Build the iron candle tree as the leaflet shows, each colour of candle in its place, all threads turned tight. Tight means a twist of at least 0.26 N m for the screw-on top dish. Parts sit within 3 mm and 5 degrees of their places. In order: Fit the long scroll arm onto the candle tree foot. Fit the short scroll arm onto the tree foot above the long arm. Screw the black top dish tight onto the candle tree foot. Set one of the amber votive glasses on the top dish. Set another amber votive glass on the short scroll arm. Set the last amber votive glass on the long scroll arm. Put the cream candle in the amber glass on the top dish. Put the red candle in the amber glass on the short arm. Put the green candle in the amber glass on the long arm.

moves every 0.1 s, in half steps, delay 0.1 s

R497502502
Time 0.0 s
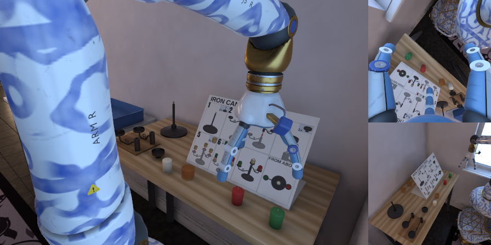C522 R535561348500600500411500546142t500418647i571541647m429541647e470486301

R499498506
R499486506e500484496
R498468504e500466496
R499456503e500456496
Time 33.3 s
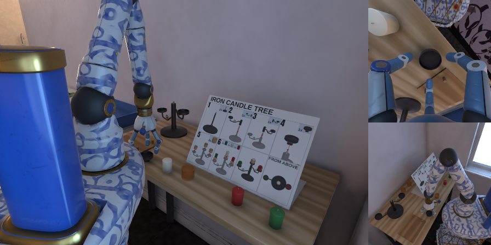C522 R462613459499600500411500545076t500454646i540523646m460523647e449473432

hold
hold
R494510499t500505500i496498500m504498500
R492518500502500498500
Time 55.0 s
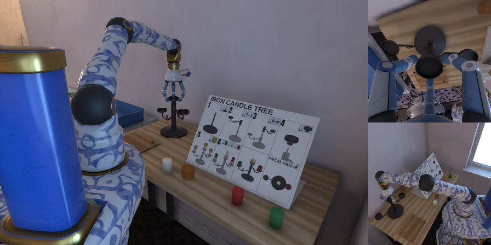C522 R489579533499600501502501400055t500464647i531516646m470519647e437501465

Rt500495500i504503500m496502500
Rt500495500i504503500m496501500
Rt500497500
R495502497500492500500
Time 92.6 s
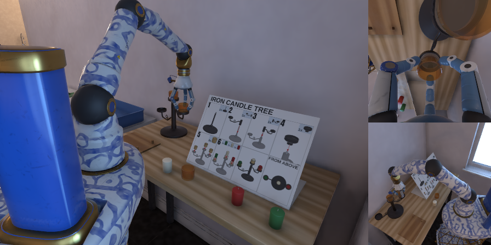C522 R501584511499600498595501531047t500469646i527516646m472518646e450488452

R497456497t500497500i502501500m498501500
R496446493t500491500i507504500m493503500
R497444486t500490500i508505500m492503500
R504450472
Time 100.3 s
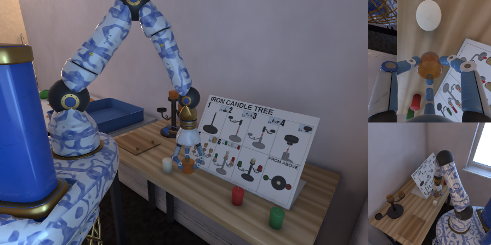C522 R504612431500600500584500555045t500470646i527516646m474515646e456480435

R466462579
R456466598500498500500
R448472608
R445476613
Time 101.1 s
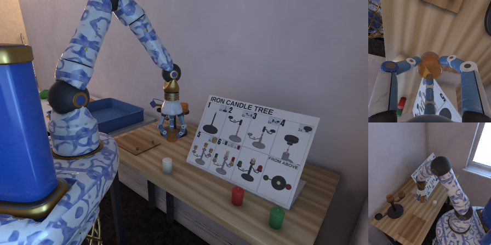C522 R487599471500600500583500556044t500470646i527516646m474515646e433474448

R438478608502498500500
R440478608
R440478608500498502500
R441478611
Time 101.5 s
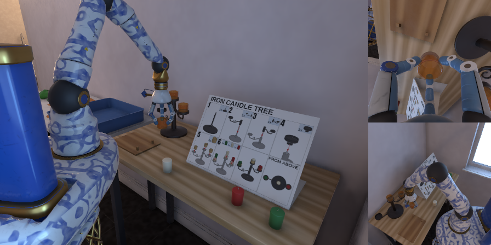C522 R475594494500600500582500557044t500470646i527516646m474515646e425475454

R447478612502498500500
R453478613502498500500
R462480617m511496497
R473484619502498500500e509570578
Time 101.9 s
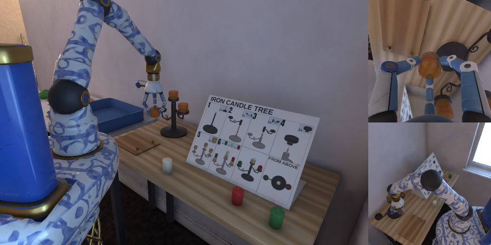C522 R465589519500600499582500558044t500470646i527516646m474515646e419480463

R489492615
R504498610
R522506602
R532510589502498502500
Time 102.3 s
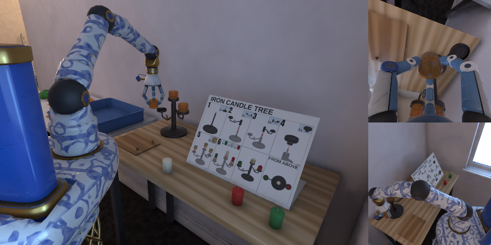C522 R462587544500600499581500559044t500470646i527516646m475516646e419493477

R531514565
R528514543
R519510522
R510506508
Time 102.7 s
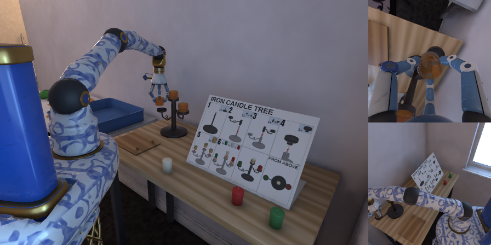C522 R469589560499600499581501559044t500470646i527516646m475516646e427511487

R502502502i489494496m510494496
R499502496
hold
hold
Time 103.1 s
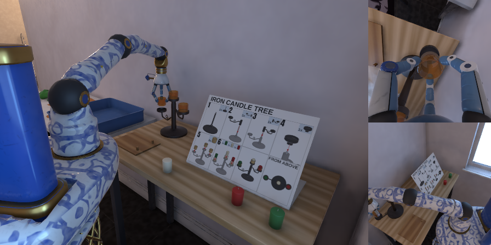C522 R471590562499600499581501559044t500470646i527516646m475515646e430515489

R494500493
hold
hold
hold
R494520493
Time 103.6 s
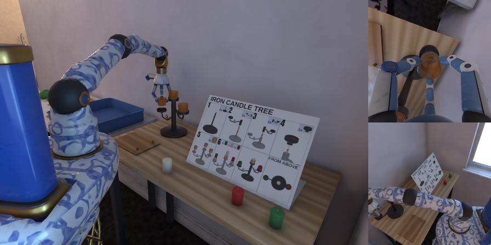C522 R471590562499600500581501559044t500470646i527516646m475515646e430514489

R492536493
R492540493
R494530493
R496518493
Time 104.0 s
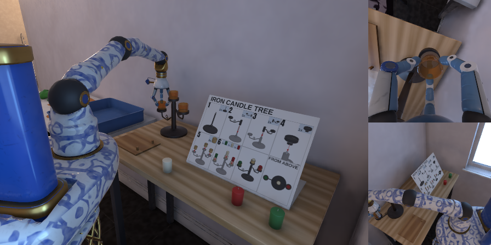C522 R471596563499600499581501559044t500470646i527516646m475515646e430516489

R496510493
R494506493
hold
hold
R494502493t500504499i494498499m505498499
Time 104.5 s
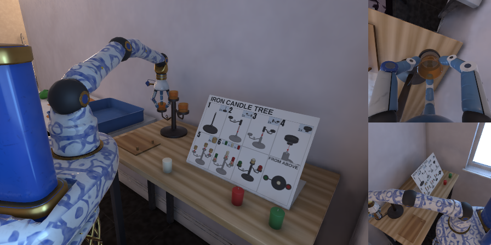C522 R471598562500600500581500559045t500470646i527516646m474515646e430517490

R494500493t500500501i500500501m501500500
Rt500499500i501500500m499500500
Rt500498500i501500500m499501500
R496500493t500498499i502501499m498501500
R496494493t500497500m498501500
R494478493t500494500i506503500m494503500
R494464493t500498500i502501500m497501500
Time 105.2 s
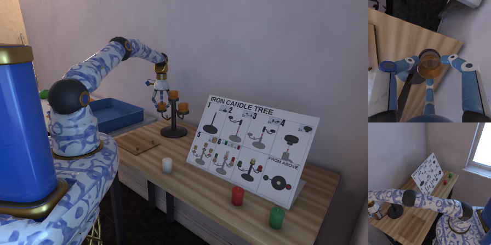C522 R471598562499600500581501559050t500467646i530517646m472516646e430517490

R491454488t500499500m498501500
R485450481
R476452464
R469458445
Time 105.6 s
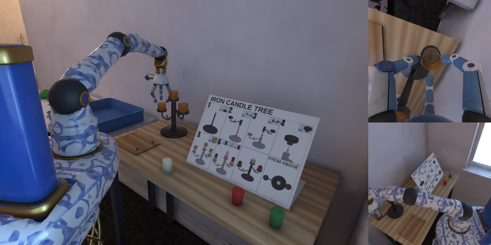C522 R470588561499600500581500559056t500464646i532518646m469518646e428511488

R463466418500502498500
R461476396
R466490376
R479504367498502500500
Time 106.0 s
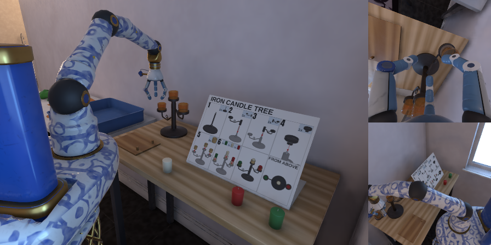C522 R463581546500600501581499559056t500464646i532518646m469518646e420491476

R495518366
R509526367498502498500
R520534369498502498500e521478467
R529538371e528488477
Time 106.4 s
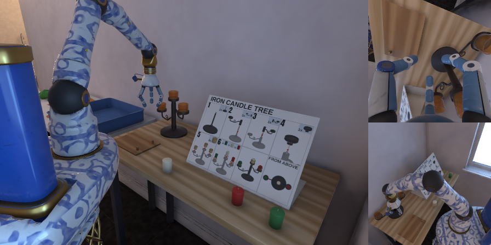C522 R462584519500600501581499558056t500464646i532518646m469518646e417477459

R534542376498504500500
R540544376
R542542376498502498500
R543542378498502498500
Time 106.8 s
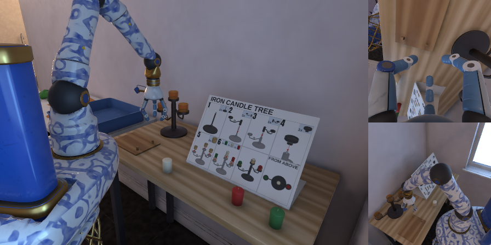C522 R469593492500600501582500557056t500464646i532518646m469518646e421472450

R541542378
R538540377498502498500
R536538375500502498500
R532534378500502498500
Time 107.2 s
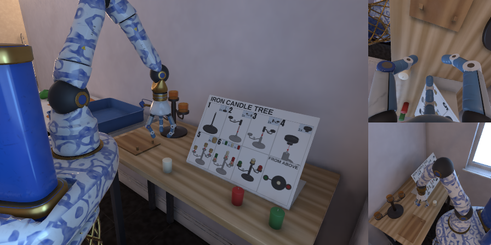C522 R478602467500600501583500556056t500464646i532518646m469518646e430472445

R528528394
R518522416
R512514442
R504508464
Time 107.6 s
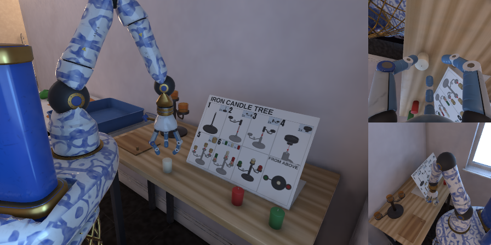C522 R484608444500600501583499555056t500464646i532518646m469518646e440472438

R500504484
hold
hold
hold
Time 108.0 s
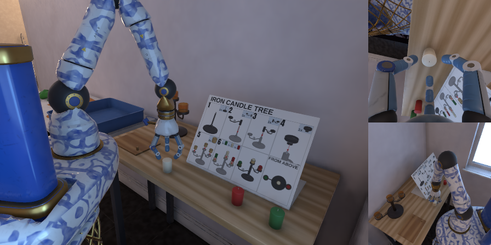C522 R485609440500600501583499555056t500464646i532518646m469518646e442473436

hold
hold
hold
R498502498
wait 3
R495508497t500504500i497498500m504498500
R495516497500502500500
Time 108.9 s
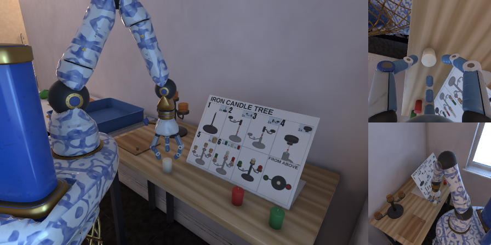C522 R485609440501600500583499555056t500464646i532518646m469518646e442473436

R497520497t500504500i497498500m504498500
R498520498500500500500t500504500i497499500m504498500
R498520498t500504500i497499500m504498500
R498520498t500504500i497499500m504498500
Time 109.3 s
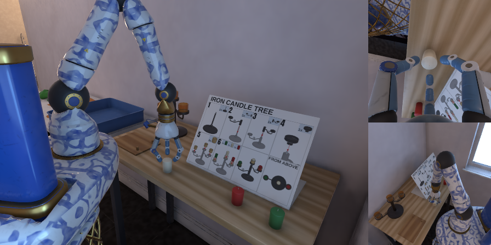C522 R485612440500600500584500555047t500469646i529516646m473516646e446475437

R497518497t500504500i497498500m504498500
R495514497t500504500m503498500
R495508497t500504500i497498500m504498500
Rt500504500m504498500
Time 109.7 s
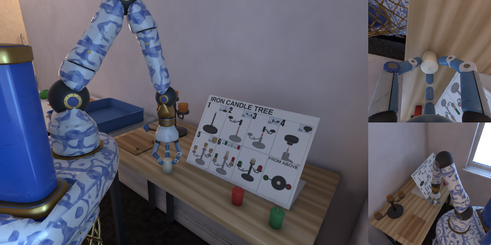C522 R485616440500600500584500555038t500474646i525514646m478513646e449477438

R498502498t500499500i497499501m499500500
Ri497498501
Rt500503499i498499499m504497498
Rt500508498i494496497m509494497
R497500497t500507498i495497497m508495497
R498490498t500506498i494496497m508495497
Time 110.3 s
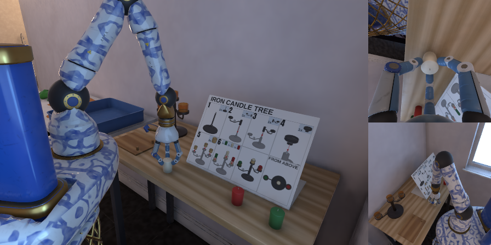C522 R485616440500600500584500555034t500476646i523513646m479512646e449477438

R496476501
R495456505i494497498
R495440515t500506498
R498428535t500507498i493497498
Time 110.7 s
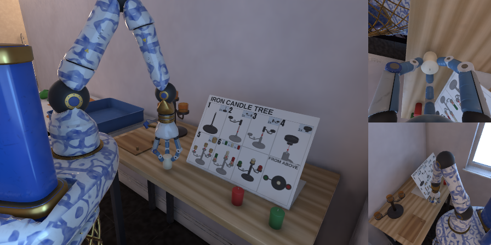C522 R485610441500600500584500555033t500476646i522513646m479512646e444474437

R498420554t500508497i492496497m509494496
R498416572498502500500i491495497m510494496
R497416587t500508496i491494496m511493495
R496418595500502500500
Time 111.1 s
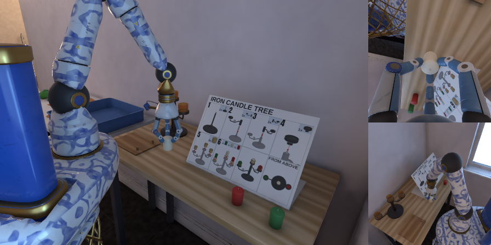C522 R485594451500600500584500554033t500476646i522513646m480513646e430468435

R497420599t500508497
R498424601500502502500
R498428603500502502500
R499430605500502500500
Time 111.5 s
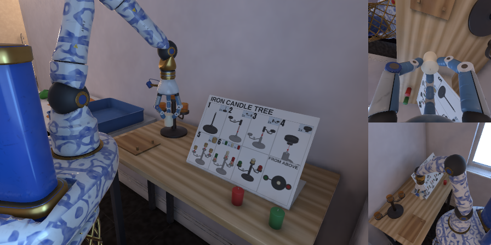C522 R485577472500600500585500553033t500476646i522512646m480512646e424467435

R499430607502502500500
R501436608502502500500
R502440610500502500500
R501450615500502500500i491496497
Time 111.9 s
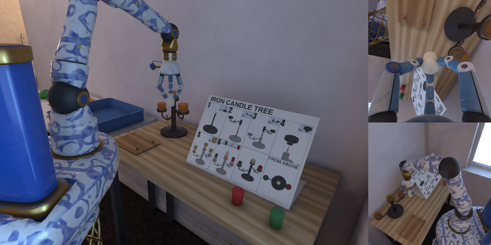C522 R487563494500600500586500552033t500476646i522512646m480512646e424469443

R501460615502502500500
R501474608
R501488598
R499500578
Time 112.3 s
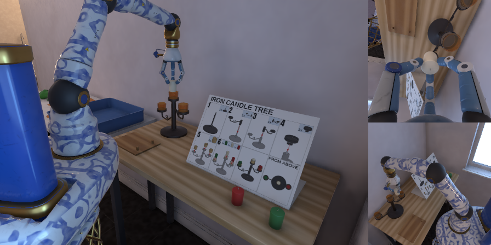C522 R488553518500600499586500550033t500476646i522513646m480513646e427477457

R498506558
R497508533
R496506517
R495504507t500507497i492496497m509494496
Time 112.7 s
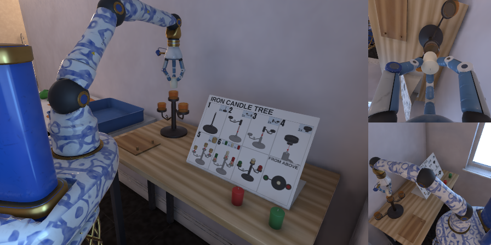C522 R489553531500600499586500550033t500476646i522513646m480513646e431485467

Rt500506498i494498498m507495497
R496502499
hold
R495500495500502500500i494497498
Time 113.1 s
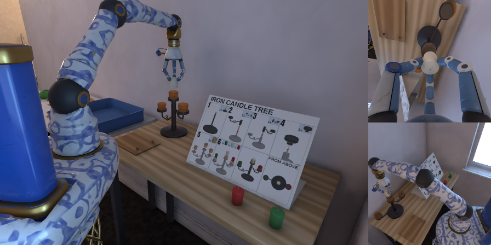C522 R489554533500600500586500550033t500476646i522513646m480513646e432486468

R495500495
hold
hold
R490520494
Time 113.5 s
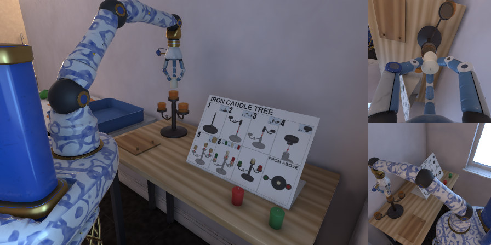C522 R489554533500600500587500550033t500476646i522513646m480513646e432486468

R488540492
R490552494
R495552497t501507498i493496498m509495497
R497544497t501508497i492496497m510494496
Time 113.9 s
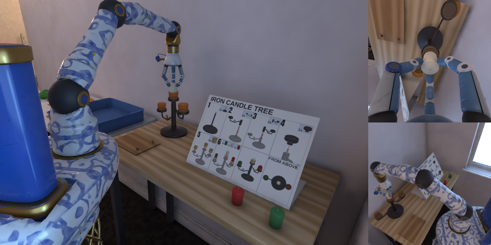C522 R488562532500600500587500550033t500476646i522513646m480513646e431486468

R497532497t501509496i491495496m511493495
R495518497
R495508497t501505498i494497498m507495497
Rt501506498m508495497
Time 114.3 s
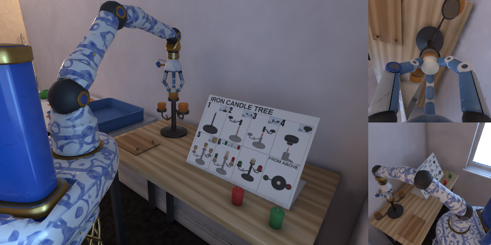C522 R489568532500600500587500550032t500477646i522513646m480513646e431488469

R495504497t501507498i492496498m509494497
Rt501508497i491495497m510493496
Rt501508497
Rt501506498i493496498m508495497
Rt500502499i498499499m503498499
R495502497t500499500i501500500m499500500
Rt500499500i501501500m499501500
Rt500498500i502501500m498501500
R495500495t500498500i502501500m498501500
R495496495t500493500i505503500m494503500
R495480497m492504500
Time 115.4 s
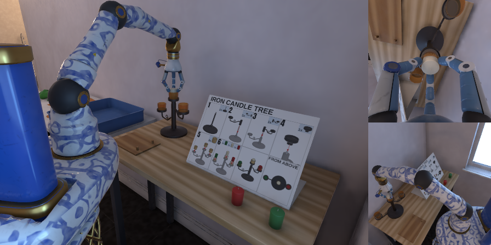C522 R488568532500600500587500550038t500474646i525515646m478514646e431487469

R497464495t500497500i501501500m496501500
R499456488t500495500i503502500m495502500
R502454479
R510460461
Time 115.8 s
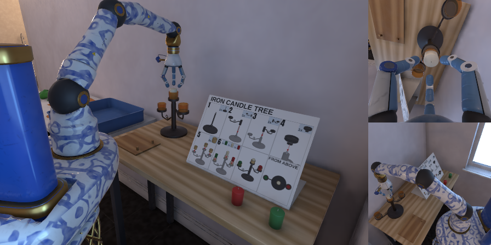C522 R489560531500600500587500550050t500467646i529517646m471517646e431486468

R520468440
R530480415
R538494395e525490474
R542508382
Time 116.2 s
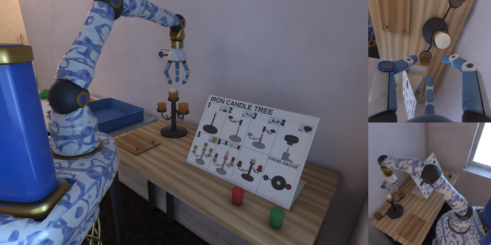C522 R494554517500600500587500550055t500465646i531518646m470518646e431480460

R543520380500502500500
R545532379
R545538379
R543544382498502498500
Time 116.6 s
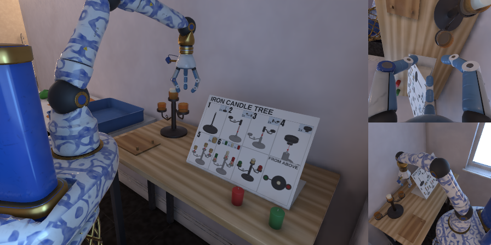C522 R504559492500600501587500549055t500464646i531518646m470518646e432474449

R542548382
R542552384500502498500
R542554384
R542558386
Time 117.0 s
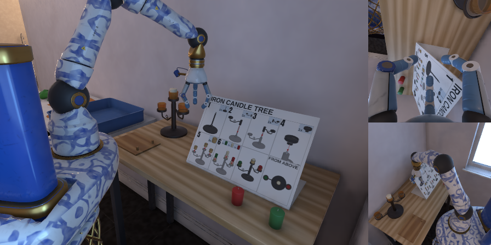C522 R514570468500600501587500548055t500464646i531518646m470518646e437473443

R541558389498502498500
R541560389
R541560390500502498500
R543560390
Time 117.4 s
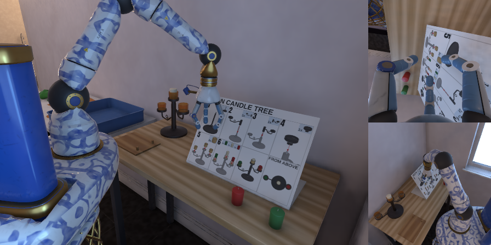C522 R523583444500600500588500548055t500464646i531518646m469518646e447476439

R543560388500502498500
R543560388
R545560388500502498500
R545560390
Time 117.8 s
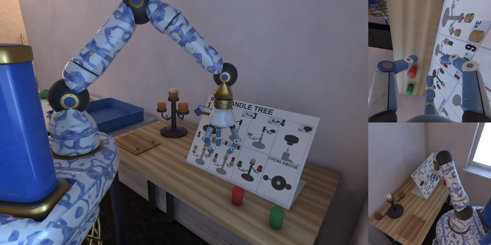C522 R533595421500600500588500547055t500464646i531518646m469518646e461483433

R542556394500502498500
R537548408
R529538428
R518524453
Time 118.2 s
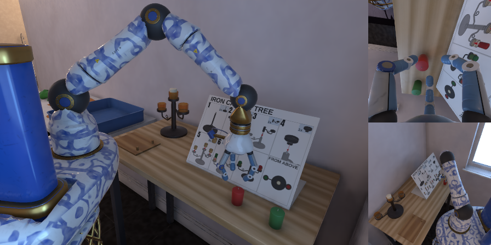C522 R541606400499600500589501546055t500464646i531518646m469518646e474494423

R510514471
hold
hold
hold
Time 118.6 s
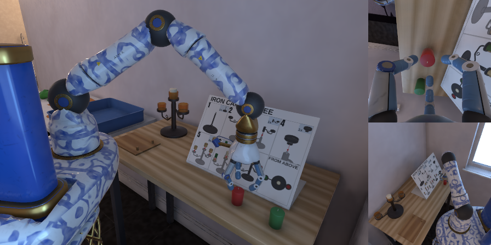C522 R544609395500600500589500546055t500464646i531518646m469518646e478498419

hold
R497500497
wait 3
R493508495t500504500i496498500m503498500
R492514493
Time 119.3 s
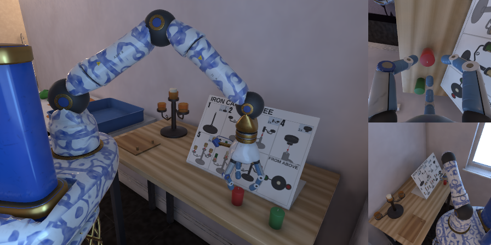C522 R544609395500600500589500546055t500464646i531518646m469518646e478498419

R492518492t500504500i496498500
R492518493t500504500i496498500m503498500
R493518495t500504500i496498500
R495518497t500504500i496498500m503498500
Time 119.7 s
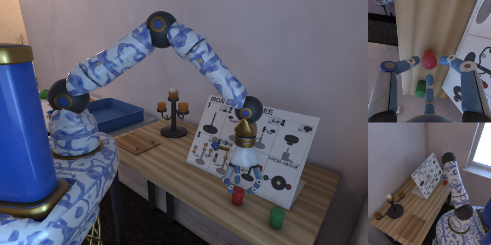C522 R543612394500600500589500546046t500469646i527516646m473516646e479499419

R497516497t500504500i496497500m503498500
R498512498t500504500i496497500
R496508499t500504500i496497500m503498500
Rt500499500i501500500m503498501
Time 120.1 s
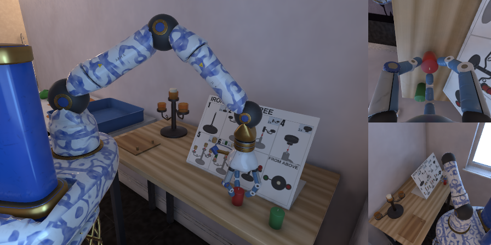C522 R543615394500600500589500546037t500474646i522513647m476514646e480501418

hold
Rt500503499i496497498m502499499
Rt500507498i491495497m506497497
Ri492496498m504498498
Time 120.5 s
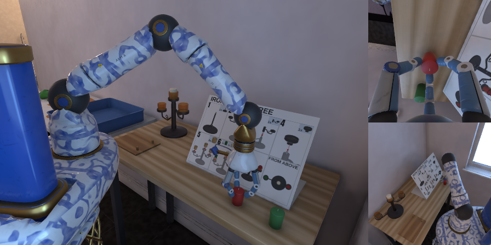C522 R543616394500600500589500546035t500475646i522512646m478513646e480501418

R497498497t500506498i492495497m506496497
R495486497
R494472501m507496497
R490458512i492495497m507497498e499502523
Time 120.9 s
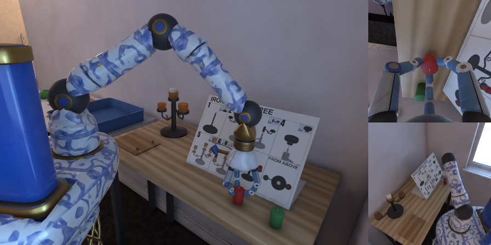C522 R543614394500600500589500546033t500476646i521512646m478512646e480500418

R483448526e491494533
R473432547500502500500
R465418565t500506498
R458414581500504502500t500507498i490494496m508496497
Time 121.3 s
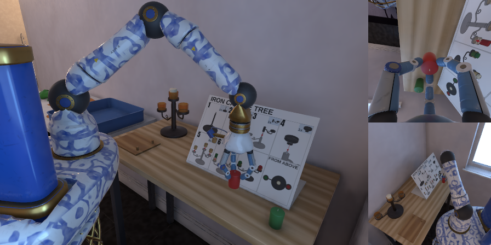C522 R539601402501600500589499545033t500476646i521512646m478513646e473493423

R456416590500506502500t500508497i489493495m509495496
R456418596
R454422598500504500500t500508497
R453428603500506502500
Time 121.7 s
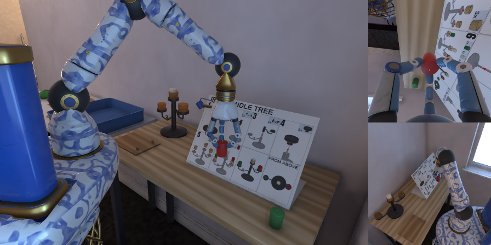C522 R531584422501600500590499543033t500476646i521512646m478512646e458480431

R454434606500506502500
R455440610500506502500
R455446612500506502500
R454452615500506502500
